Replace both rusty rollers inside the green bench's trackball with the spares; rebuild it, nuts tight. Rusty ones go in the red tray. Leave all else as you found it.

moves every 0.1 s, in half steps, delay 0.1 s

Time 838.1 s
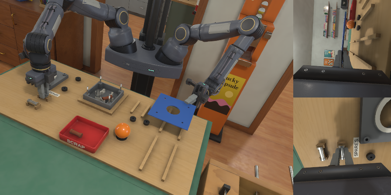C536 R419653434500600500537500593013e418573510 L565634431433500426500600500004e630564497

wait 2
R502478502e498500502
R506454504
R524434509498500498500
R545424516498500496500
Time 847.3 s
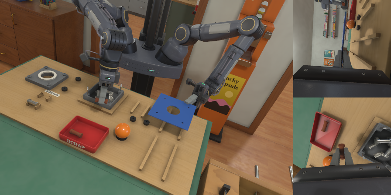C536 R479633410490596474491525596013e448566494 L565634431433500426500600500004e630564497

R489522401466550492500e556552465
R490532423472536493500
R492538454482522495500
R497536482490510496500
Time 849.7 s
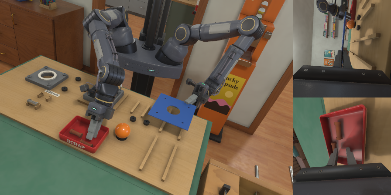C536 R477652385482588455533548581024e461585484 L565634431433500426500600500004e630564497

hold
R496498504
hold
hold
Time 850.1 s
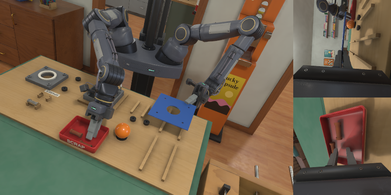C536 R476652385482588455533548581024e461584484 L565634431433500426500600500004e630564497

R500478502
R500460502
R498450504
R492452508
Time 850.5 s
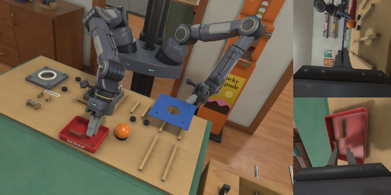C536 R476646385482588455533548581024e461582485 L565634431433500426500600500004e630564497

R475468517504500498500
R453490528510500497503e461496510
R426498542516500495500e441498515
R405500555520500491500
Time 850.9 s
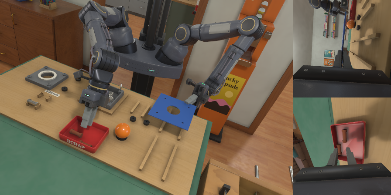C536 R469641389484590460534544583024e456578487 L565634431433500426500600500004e630564497

R395500561522500491500
R397502559522500491500
R395500559522500491500
R397502559520500491500
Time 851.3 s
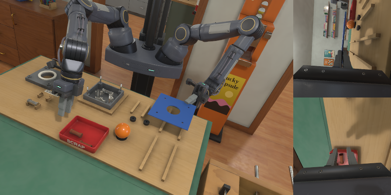C536 R447641402490596475536527589027e441576493 L565634431433500426500600500004e630564497

R401502559520500491500
R405506557520500491503e463524514
R409510554520502493500e473530511
R419516548518502495500
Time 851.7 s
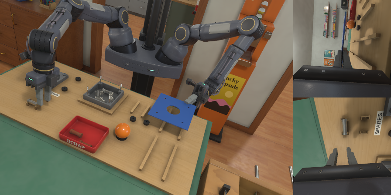C536 R425642414497599490537510592027e430578498 L565634431433500426500600500004e630564497

R444518533512500497500
R471516519506500498500
R490510509
R498502504500500500500
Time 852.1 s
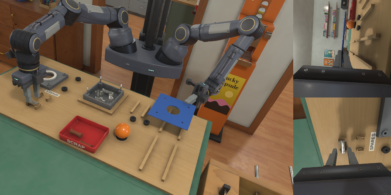C536 R415646420499600498538502593030e427583498 L565634431433500426500600500004e630564497

hold
hold
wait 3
R496506506
R494516510
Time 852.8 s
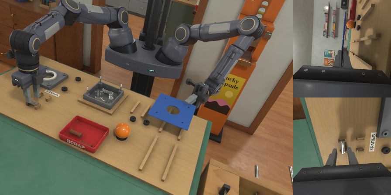C536 R415646420499600498538502593030e427583498 L565634431433500426500600500004e630564497

R496522508
R498522504
R500518502
R500512502
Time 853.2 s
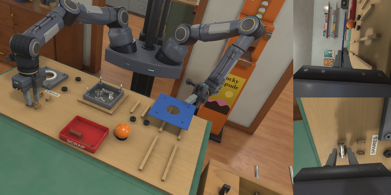C536 R414651421499600498538502593030e426585499 L565634431433500426500600500004e630564497

hold
hold
R500498502500500500471
hold
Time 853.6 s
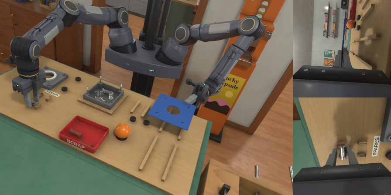C536 R414653420499600498538502593030e426585499 L565634431433500426500600500004e630564497

hold
hold
hold
hold
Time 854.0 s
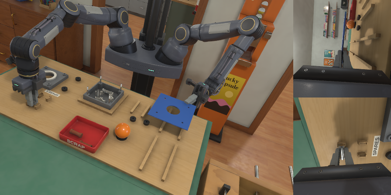C536 R414653420499600498538502593013e426586499 L565634431433500426500600500004e630564497

hold
hold
R502480504
R506458504500498500500
R520438509500492498500
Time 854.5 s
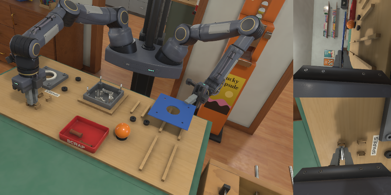C536 R414650421499600498538502593013e426585499 L565634431433500426500600500004e630564497

R537428516502484498500
R563432523502474498500
R585446528504464496500e497462520
R598462535504458494500
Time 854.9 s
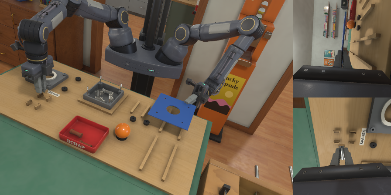C536 R425636424501600500523500597013e426575502 L565634431433500426500600500004e630564497

R602478537504456492500
R608488537502452492500
R608494537502452492500
R610500538502452492500
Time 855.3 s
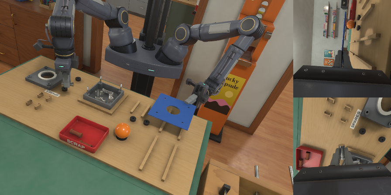C536 R448632432505600503487498599013e426568506 L565634431433500426500600500004e630564497

R606504535502454492500e510504491
R604512535500454492500
R596522535500458492500
R585536530500464492500
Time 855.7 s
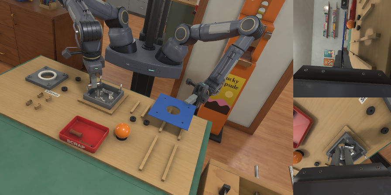C536 R471634439509599506453498589013e428567504 L565634431433500426500600500004e630564497

R565544523500472494500
R535542514500484496500
R514538507
R502522502
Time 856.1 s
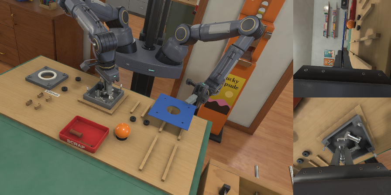C536 R483643443511599509439500579013e431571501 L565634431433500426500600500004e630564497

hold
hold
hold
R498506502
R498514502
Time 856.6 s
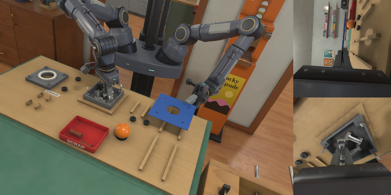C536 R483645443511599509439500579013e431572500 L565634431433500426500600500004e630564497

R498518502
R498514502
R498510502
R498508500
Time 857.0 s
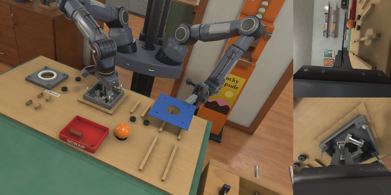C536 R483649443511599509439500579013e431574499 L565634431433500426500600500004e630564497

R496504498
R494500498498500500500
R494502500494500506500e500500500
R496502502489500511500
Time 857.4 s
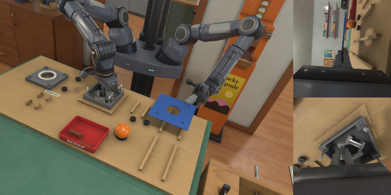C536 R482650442511599508439500579013e430574499 L565634431433500426500600500004e630564497

R498504500489500513500
R498504500489500513500
R498502502
hold
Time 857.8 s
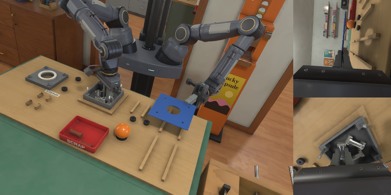C536 R482651442501600500438500579013e432572499 L565634431433500426500600500004e630564497

R498500502500500500500
hold
R498500502500500500513
hold
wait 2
